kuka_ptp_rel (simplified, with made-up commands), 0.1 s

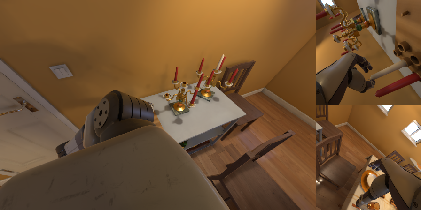R joints 56 77 -29 120 -105 86 -146, 487 -364 1316, 1 1 -100, 100 4 2, 96, tips 15 -12 123, 21 106 124, 4 106 125, -13 107 122, -28 104 102. L joints -46 15 25 103 -77 -29 37, 217 616 935, 3 96 -29, -100 3 0, 28, tips 15 -25 124, 24 -68 126, 7 -68 125, -10 -40 66, -21 -39 59. Torso joints 894. Base. Head 66 50. Camera 81 70 1601, 26 59 -77, 92 -40 0

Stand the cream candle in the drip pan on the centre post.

R: PTP_REL {A1 0.06, A2 -0.10, A3 -0.02, A4 -0.03, A5 -0.05, A6 0.09, A7 0.01}
L: PTP_REL {A1 1.21, A2 0.49, A3 -0.10, A4 -2.60, A5 -2.21, A6 0.52, A7 2.53}
L: GRIP(28.0)
